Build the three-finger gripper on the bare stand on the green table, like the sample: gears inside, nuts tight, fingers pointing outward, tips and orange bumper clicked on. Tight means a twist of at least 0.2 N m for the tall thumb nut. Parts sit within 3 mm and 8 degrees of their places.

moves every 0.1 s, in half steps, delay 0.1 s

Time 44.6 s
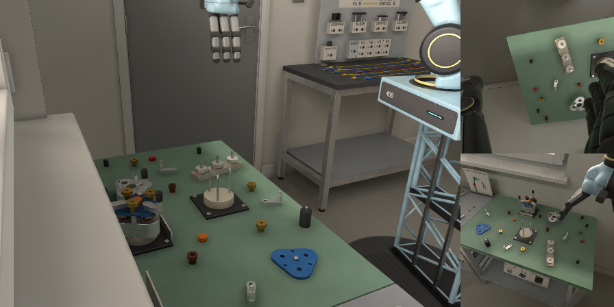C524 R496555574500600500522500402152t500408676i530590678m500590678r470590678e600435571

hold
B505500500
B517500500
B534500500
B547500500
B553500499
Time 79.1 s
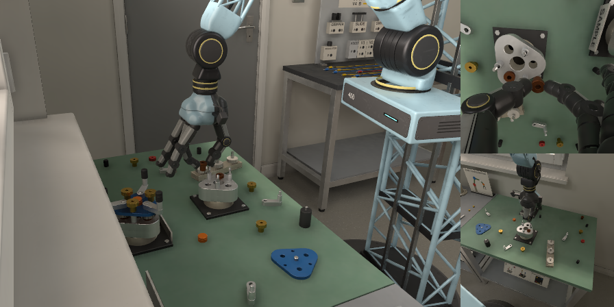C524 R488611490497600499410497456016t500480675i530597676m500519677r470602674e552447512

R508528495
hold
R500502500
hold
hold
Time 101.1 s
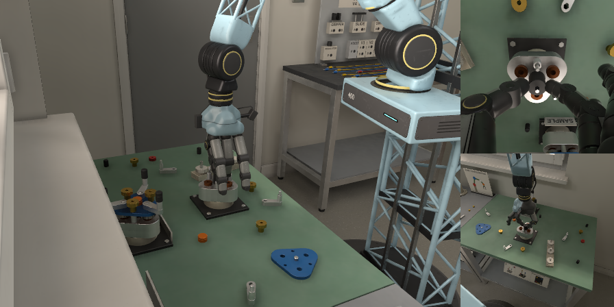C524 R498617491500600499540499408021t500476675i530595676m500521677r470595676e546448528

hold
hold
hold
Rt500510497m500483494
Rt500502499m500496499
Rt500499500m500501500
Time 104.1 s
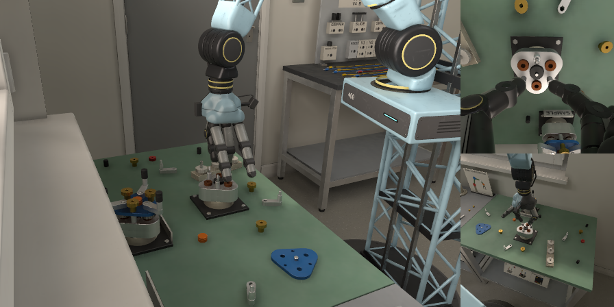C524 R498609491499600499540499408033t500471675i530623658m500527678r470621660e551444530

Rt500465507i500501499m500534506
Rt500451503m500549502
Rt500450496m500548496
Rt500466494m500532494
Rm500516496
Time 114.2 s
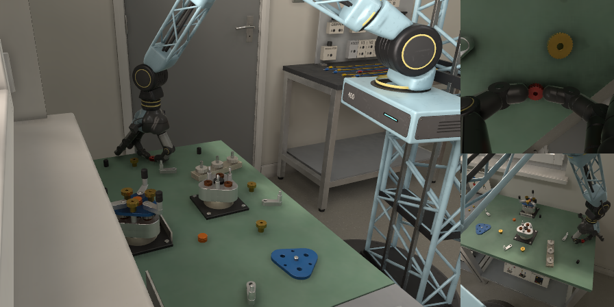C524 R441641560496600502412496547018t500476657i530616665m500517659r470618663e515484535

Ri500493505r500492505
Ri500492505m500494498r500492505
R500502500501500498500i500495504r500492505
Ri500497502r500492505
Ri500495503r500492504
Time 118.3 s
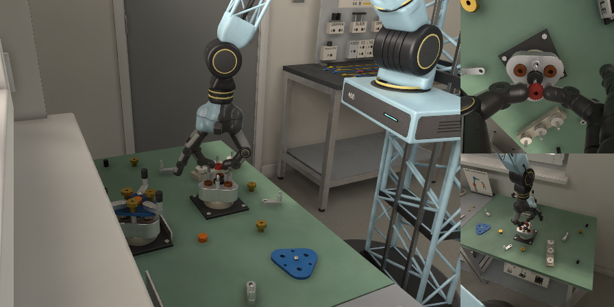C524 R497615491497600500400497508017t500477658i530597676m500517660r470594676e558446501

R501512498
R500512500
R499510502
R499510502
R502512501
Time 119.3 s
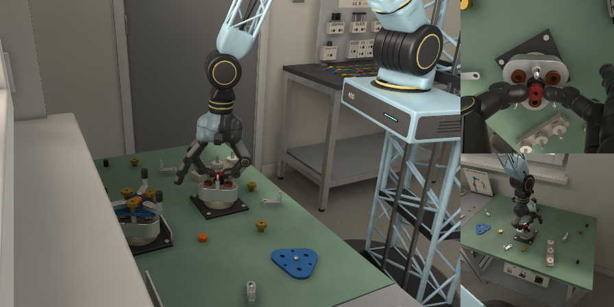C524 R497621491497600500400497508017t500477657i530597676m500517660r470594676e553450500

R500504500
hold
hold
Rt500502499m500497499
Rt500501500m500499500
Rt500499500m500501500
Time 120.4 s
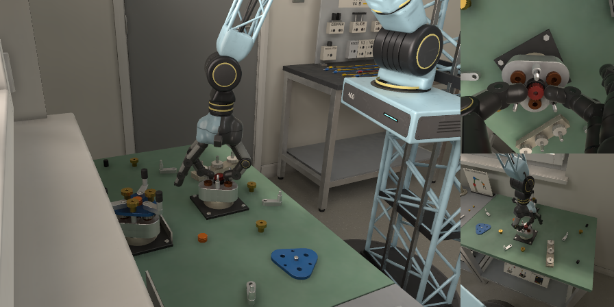C524 R497622491497600500400497508021t500475658i530597676m500519660r470594676e552451500

Rt500499500i500510494r500511495
Rt500501500i500515490r500518490
Ri500516490r500516490
Ri500515490r500515490
R500498500t500501500i500511492r500510492
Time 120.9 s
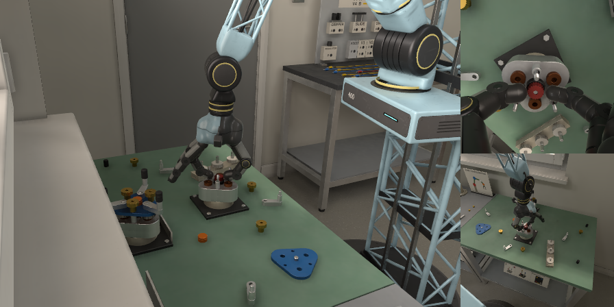C524 R497622491497600500400497508024t500474658i530615665m500522660r470613666e552451500

R500496500i500506494r500508494
R500488500i500504496r500506495
R500476500i500504496r500504497
R500464500i500505496
R500460500r500501499
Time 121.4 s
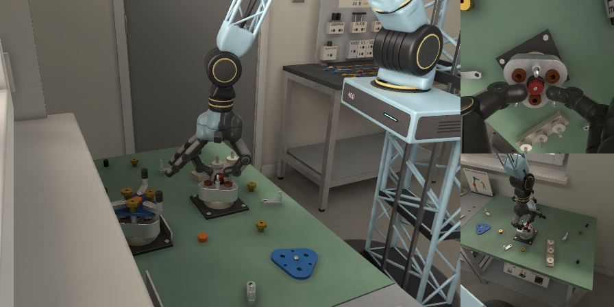C524 R497619490497600500400497508024t500475657i530621661m500522660r470624657e554449500

R500460500501500498500i500504496
R500460500i500501499
R500468500
hold
R500496500
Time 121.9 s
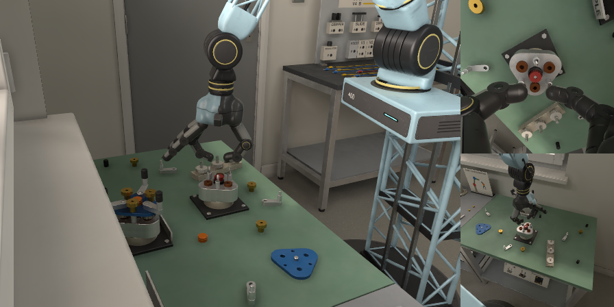C524 R497609491497600500400497508024t500475658i530625657m500522660r470624657e561444502

hold
hold
Rt500498503m500503502
Rt500486513m500515512
Rt500464521m500539520
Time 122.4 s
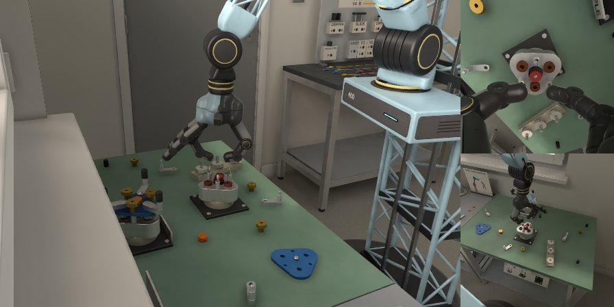C524 R497609490498600500400498508027t500474659i530625657m500524662r470624657e562444502

Rt500448517m500552516
Rt500447506m500547506
Rt500467500m500529499
Rt500481496m500517497
Rt500492498m500508498
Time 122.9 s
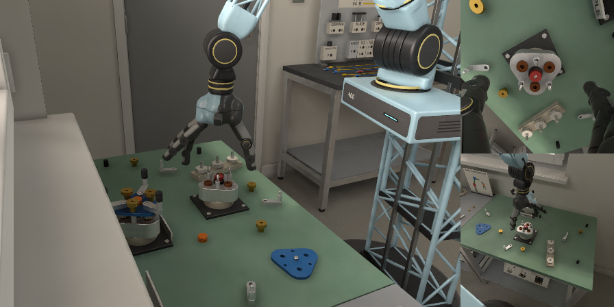C524 R497609490498600500400498508149t500413678i530625657m500585680r470624657e562444502

hold
R501500503t500501499m500497499
R499498504t500506500m500493500
R500496507t500509500m500491500
R502496508500502500500t500510499m500490500
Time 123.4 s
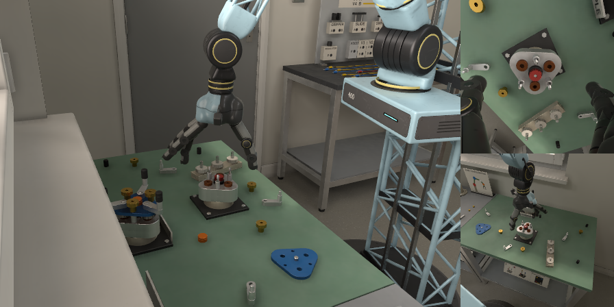C524 R497609491498600500400498508148t500413677i530625657m500584678r470624657e562443503

R502496511t500509499m500490499
R503494514500502500500t500508499m500490499
R502494518500502500500t500507500m500490500
R503494521500502500500t500507500m500490500
R505496522500504500500t500507499m500489500e505496503
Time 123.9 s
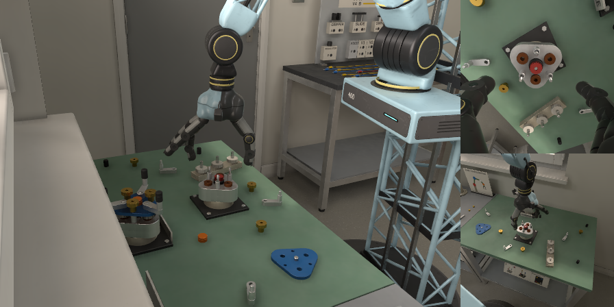C524 R497608495497600500401497510120t500425676i530625657m500568678r470624657e562442504

R505498525t500507499m500488500
R506502528500504500500t500508499m500488500
R504504534t500508500m500488500
R506504535501504498500t500509500m500489500
R505504532501504498500t500509500m500489500
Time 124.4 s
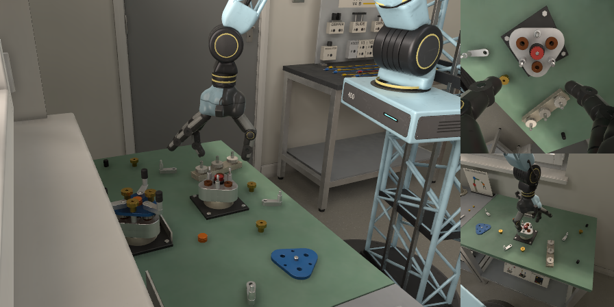C524 R499608502498600500401498513092t500436676i530625657m500551678r470624657e563441507

R504506534500506500500t500510500m500489500
R504508534t500510500m500488500
R506506535500504500500t500510500m500488500
R507506533501504498500t500510500m500488500
R507506533500504500500t500511500m500488500
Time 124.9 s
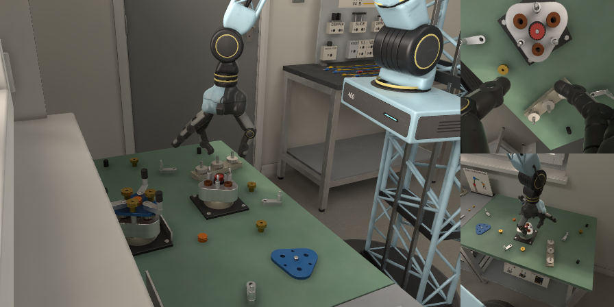C524 R500609511498600501402498517061t500449676i530625657m500534678r470624657e561441511

R506506535500504500500t500511500m500489500
R506506535500506500500t500512500m500495500
R504506534t500512500m500495500
R505508532500504500500t500512500
R506506535500504500500t500512500
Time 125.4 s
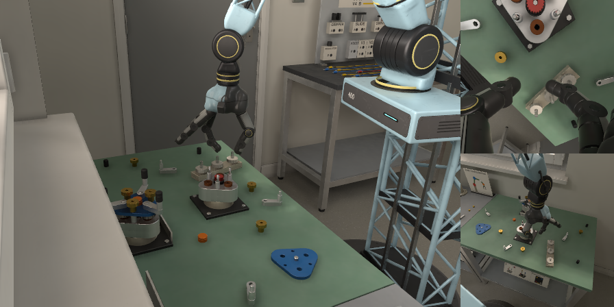C524 R501611519498600501402498521034t500465676i530625657m500522678r470624657e559441516

R506506535501506498500t500508500m500499500
R504506534t500502499i500498502m500495498r500498502
R505508532500504500500t500501500i500500499m500499500r500501500
R507508533500504500500t500503500m500501500
R508506536500504500500t500501500i500500499m500500501r500501500
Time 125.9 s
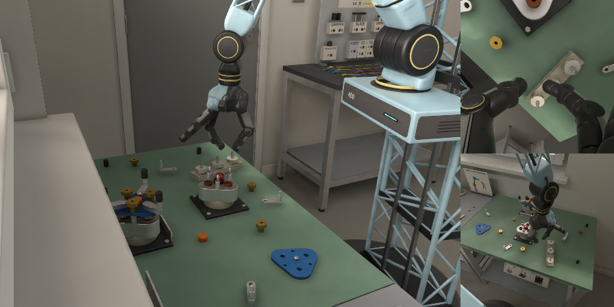C524 R503613528499600501403499525022t500473675i530623659m500518677r470625657e557441520

R506506535500504500500t500504499i500500499m500494498r500495504
R506506535500506500500t500502500i500505496m500501500r500499501
R505506532t500501500m500500499
R505506532501504498500t500503499i500504496m500497499r500502498
R506506535501504498500t500501501i500504496m500502501r500503497
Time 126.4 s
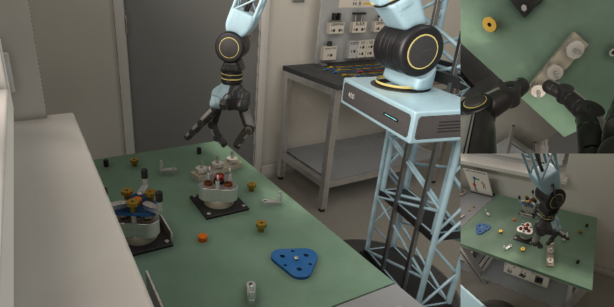C524 R504615537499600501404499529018t500476675i530622660m500518677r470623659e555442526

R506508535500506500500t500501500i500502498m500500501r500501499
R505508532t500500501i500505496m500504502r500502498
R505506529500504500500
R504506527m500502500
R504508524498504499500
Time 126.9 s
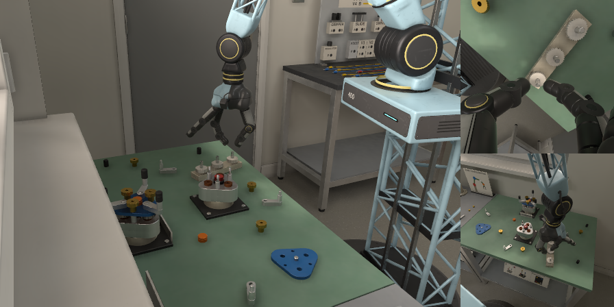C524 R506616545499600501405499533019t500477676i530624658m500519678r470624657e553442531

R504510519
R504510517500502500500
R502510511
R502510508
R500510507500502500500
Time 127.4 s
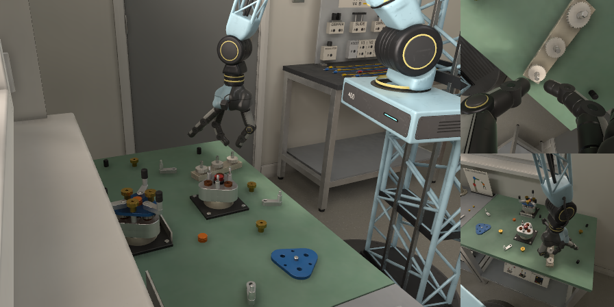C524 R506619550500600500406500534019t500477676i530625657m500520678r470624657e551444535

R501510506
hold
R502504501
hold
hold
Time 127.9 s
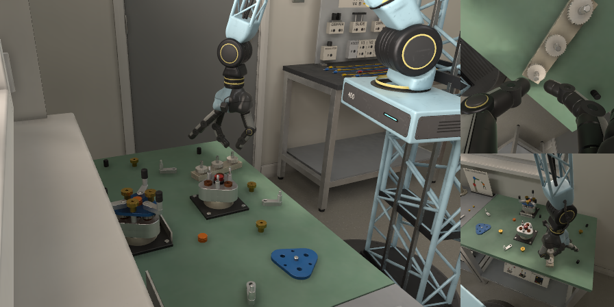C524 R507621551500600500406500535019t500477676i530625657m500520678r470624657e549445536

hold
R501508498500502500500
R503516495500504500500
R502520497
R501520498500502500500
R502520501
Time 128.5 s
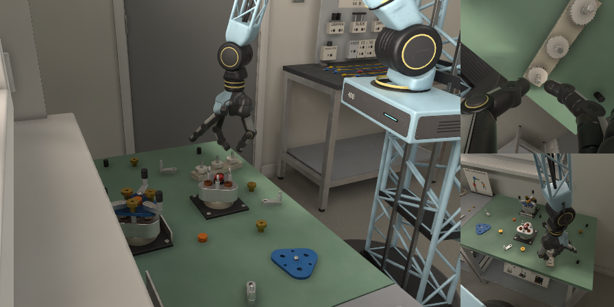C524 R507624550500600500407500537019t500477676i530625657m500520678r470624657e547447536

R500520500
R500514500
R500510500
hold
hold
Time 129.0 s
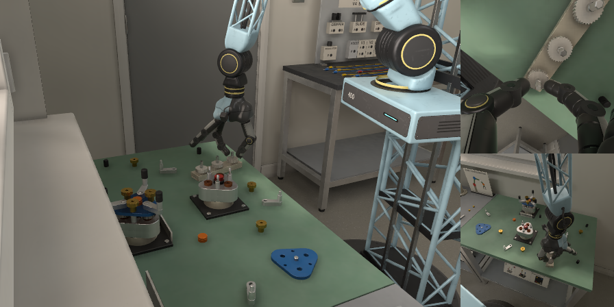C524 R507628550500600500407500537019t500477676i530625657m500520678r470624657e544450537

hold
Rt500504500m500497500
R498500499t500505500m500496500
Rt500505500m500496500
Rt500505500m500495500
Rt500505500m500495500
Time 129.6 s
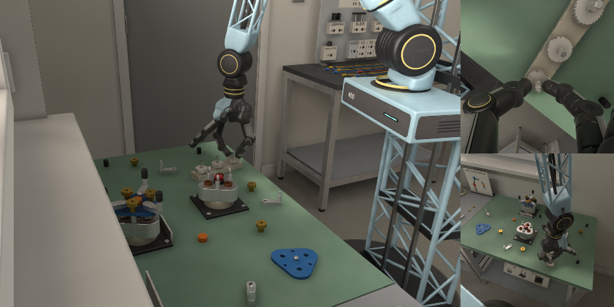C524 R507628550500600500407500537012t500481676i530625657m500517678r470624657e543450537

Rt500505500m500495500
Rt500505500m500495500
Rt500504498i500499501m500493497r500499501
Rt500511495i500496503m500482491r500494505
Rt500518491i500493506m500471484r500493506
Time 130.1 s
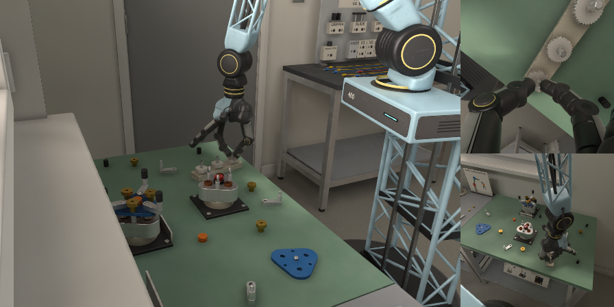C524 R507628550500600500407500537004t500486676i530625657m500513679r470624657e543450537

Rt500519490i500493506m500470484r500492506
Rt500520490i500492506m500470484r500492506
Ri500492506r500492506
R501494498i500492506r500492505
R501478498i500492505r500492505
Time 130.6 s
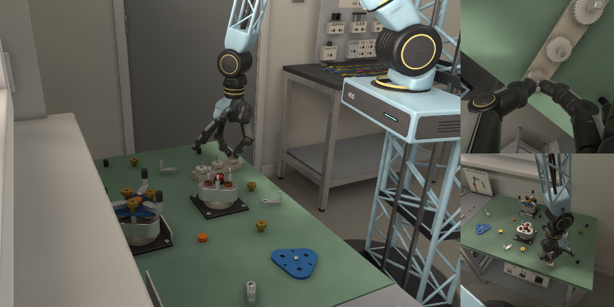C524 R507628550500600500407500537001t500487675i530614666m500512677r470613666e543450537

R500462493i500492505r500492505
R500450478500502500500i500495503r500492505
R498446458500504500500i500495503r500492505
R496450433502506501500
R496456411502506501500
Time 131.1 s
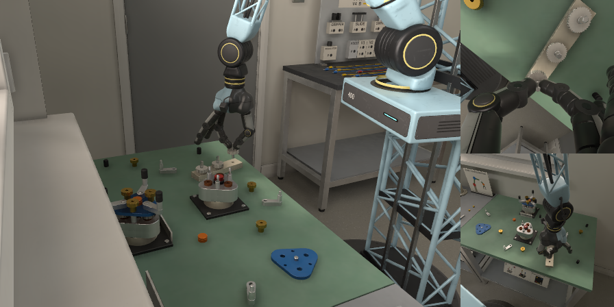C524 R507618545499600500408500539001t500487675i530604672m500512677r470601674e552443532

R494460399502508501500e546480440
R494458396502508501500e546480456
R494458396502508501500e546482456
R494458396502508501500
R495460394501510503500
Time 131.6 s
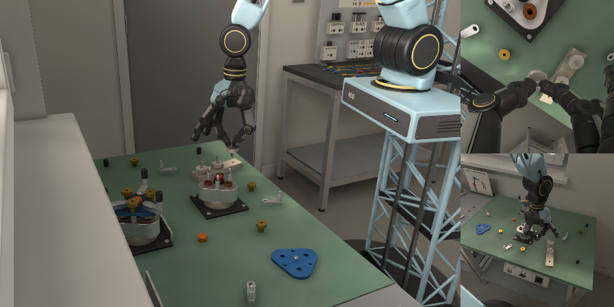C524 R506607520498600502411497545001t500487675i530602674m500512677r470598675e564438517

R494462396501508503500
R493476397501508503500
R494496403500508500500
R496526428500506500500
R498544456
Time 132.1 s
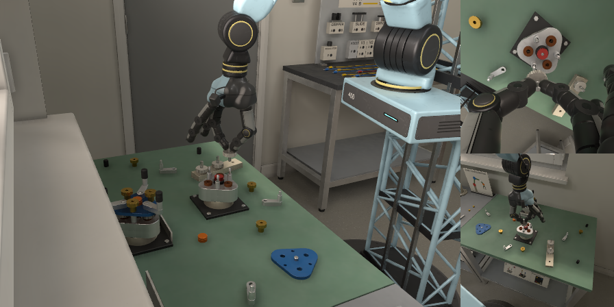C524 R504600494496600503415495552001t500487675i530602674m500512677r470598675e573437503

R498546477499502502500
R498536492
R501518498
R502506501
hold
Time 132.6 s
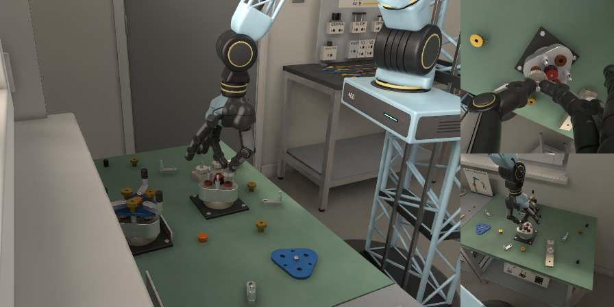C524 R504609487496600503416495554001t500487675i530602674m500512677r470598675e567443496

hold
hold
R500502500500504500500
R500506500500506500500
R500510500
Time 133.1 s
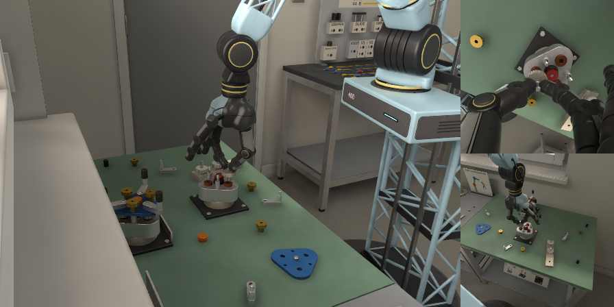C524 R504610487496600503417495555001t500487675i530602674m500512677r470598675e567442497

R500510500
R500510500
R500512500
R500512500
R500512500
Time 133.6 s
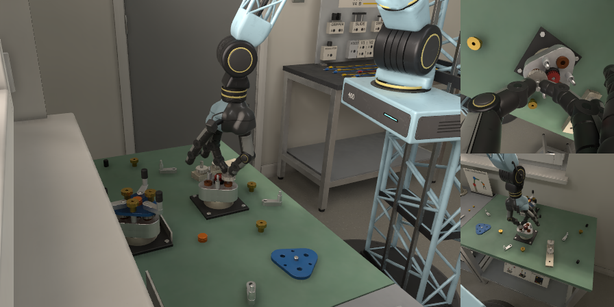C524 R504613487496600503417495556001t500487675i530602674m500512677r470598675e565444495

R500512500
R500512500
R502510501
hold
R501502503
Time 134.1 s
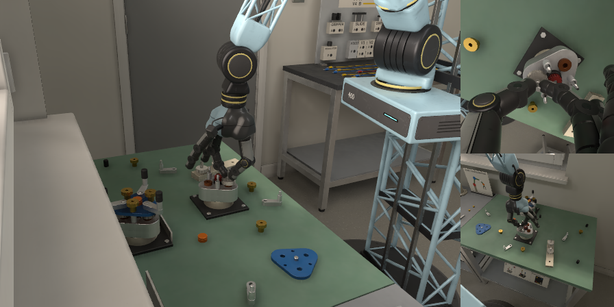C524 R504615487496600503417495556001t500487675i530602674m500512677r470598675e563446494

hold
hold
R500500500
hold
hold
hold
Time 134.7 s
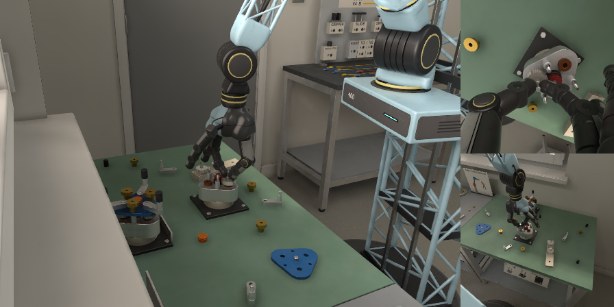C524 R504615487496600503417495556001t500487675i530602674m500512677r470598675e563446495

Rt500516493i500499500m500473486
Rt500507497m500488495
Rt500499500i500501500m500500501
Rm500501500
Rt500499500
Ri500499500m500500499
Rt500498500m500501500
Rt500496500m500504500
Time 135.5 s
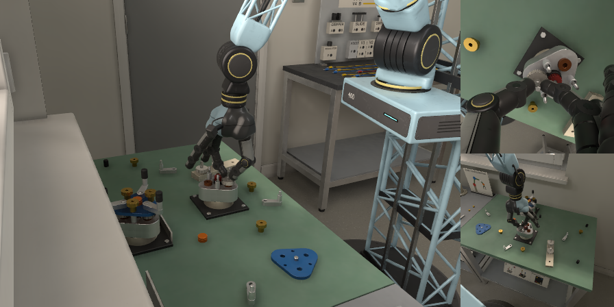C524 R504615487496600503417495556006t500485675i530602674m500514678r470598675e563446494

Rt500495499
Rt500496500i500505497r500505497
Ri500514491r500515491
Ri500516490r500520487
Ri500515489r500518487
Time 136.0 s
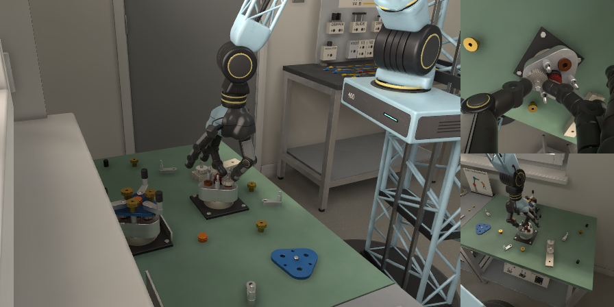C524 R504615487496600503417495556014t500480675i530606671m500518678r470603673e563446494

Ri500511492r500512490
Ri500507494r500508494
Ri500504496
R500488500r500503498
R501474503i500504496
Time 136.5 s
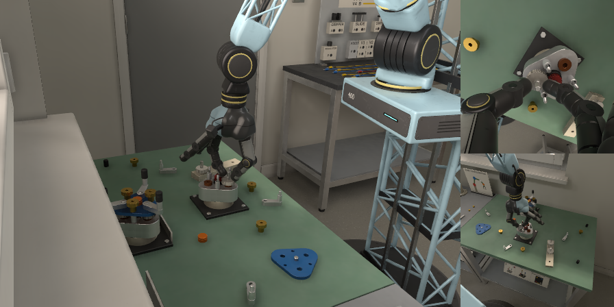C524 R504615487496600503417495556015t500480675i530622660m500518678r470624658e563446494

R500460512i500505496
R497456522498498499500
R492468545498494499500i500504496
R489488569499490497500i500501499
R484508590499488497500
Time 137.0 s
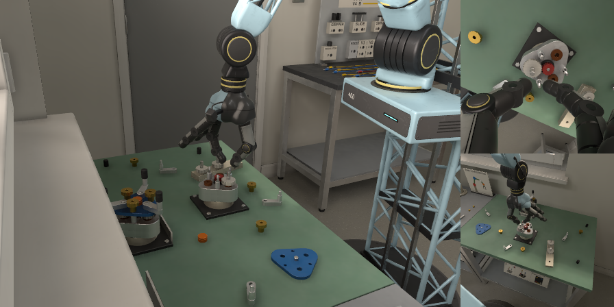C524 R503607492496600502416495554015t500480675i530624657m500518678r470625657e568441501

R483518599499488497500
R485524604499488497500
R485526604499488497500
R484528606499486497500
R483526603498486499500
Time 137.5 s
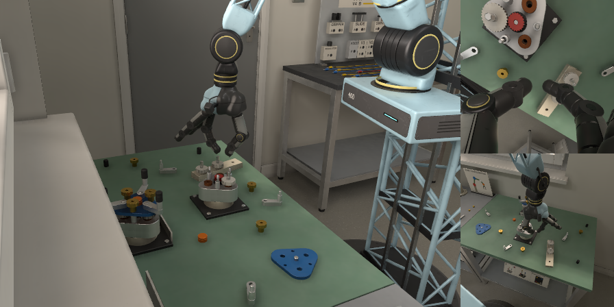C524 R499611517498600501410498545015t500480675i530625657m500518678r470625657e558442516

R485528593498488499500
R487528582498490499500
R492528557
R495526533500498500500
R498518513
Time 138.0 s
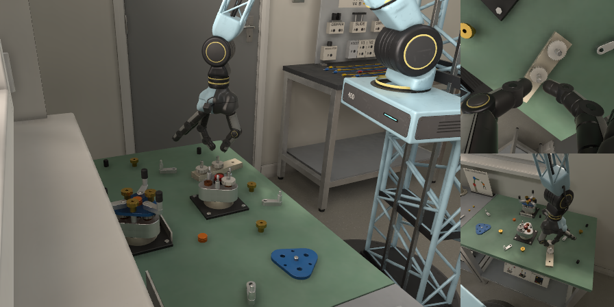C524 R495619539500600500406500535015t500480675i530625657m500518678r470625657e548446532

hold
hold
hold
R501508498500502500500
R504516498501504498500
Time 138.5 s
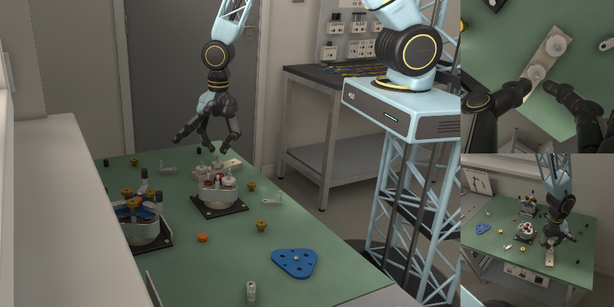C524 R495621541500600500406500535015t500480675i530625657m500518678r470625657e546448533

R503520499501504498500
R501520498
R500520500
R500520500
R500514500
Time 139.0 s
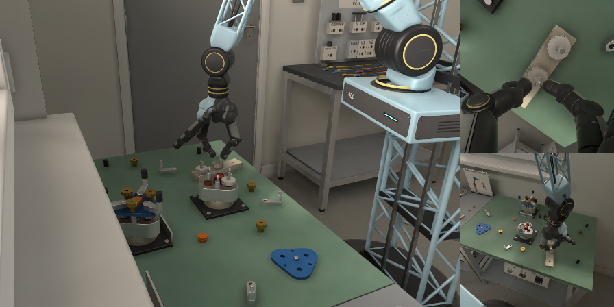C524 R496626541501600500407500537015t500480675i530625657m500518678r470625657e542451532

R500510500
hold
hold
hold
Rt500500501m500498500
R499500497t500504501m500495500
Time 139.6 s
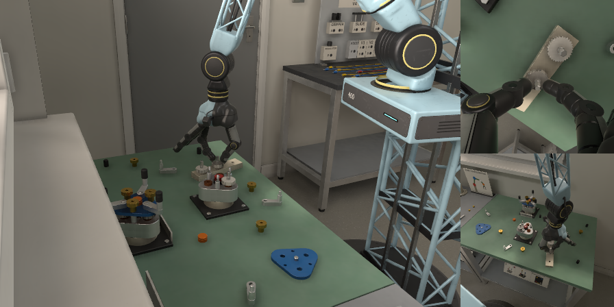C524 R496628540501600500407500537015t500480675i530625657m500518678r470625657e540453532

hold
Rt500505500m500495500
Rt500506500m500495500
Rt500506500m500498500
Rt500507497i500498502m500489495r500498501
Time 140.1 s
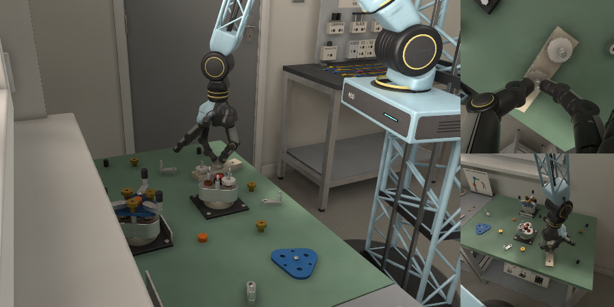C524 R496628540501600500407500537006t500484676i530625657m500513679r470625657e540453532

Rt500513493i500494505m500477488r500495504
Rt500519490i500493506m500468482r500493506
Ri500492506r500492506
Ri500492506r500492506
Rt500519491i500492506r500492506
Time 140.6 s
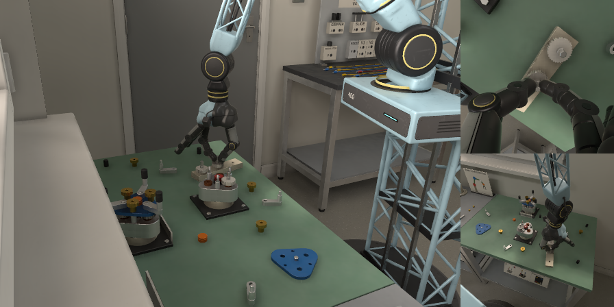C524 R495628540500600500407500537002t500487675i530618663m500512677r470618663e540453532

R500496500i500492505r500492505
R500482500i500492505r500492505
R501464496i500492505r500492505
R500450481499492502500i500492505r500492505
R498442463500482500500i500493504r500492505
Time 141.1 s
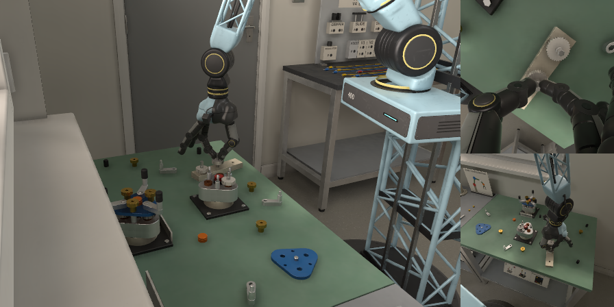C524 R495625540500600500407500537002t500487675i530606671m500512677r470606671e543450532

R493440434502468501500
R490442410502458501500
R489446395501450503500
R489446393501448503500
R490446391500448500500i500498500r500501499
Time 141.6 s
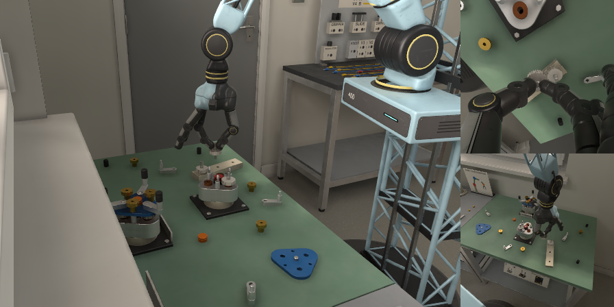C524 R494610522498600501400498508002t500487675i530599675m500512677r470598676e555442524

R490450391500450500500
R489468395499450502500i500498501r500500499
R491492404499454502500i500498501r500498501
R494522429499466502500
R494542453499478502500r500497501
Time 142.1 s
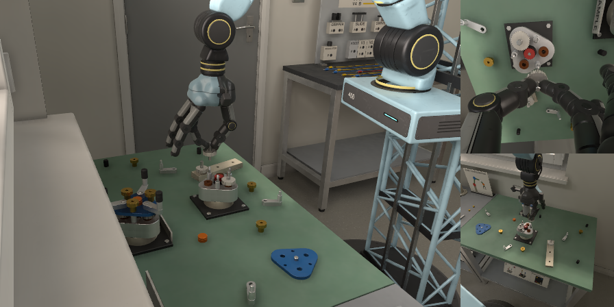C524 R491600495497600500407497463001t500487675i530597676m500512677r470598675e561440517

R498546477
R499538490497496501500
R501520498
R501508503
hold
